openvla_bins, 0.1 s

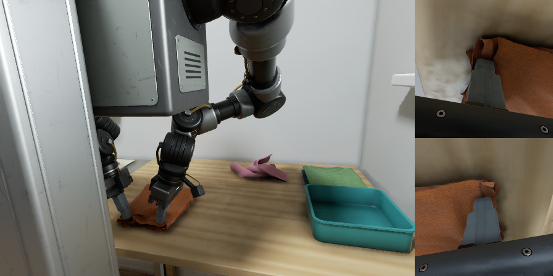R -127 217 644, -27 91 31, -28 24 -93, 0. L -229 216 675, 36 93 13, 27 -24 93, 0. Base. Camera 388, -5 -97 -24

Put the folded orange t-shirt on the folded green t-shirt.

128 130 128 128 128 128 1 128 130 128 128 128 128 0 128 128 128
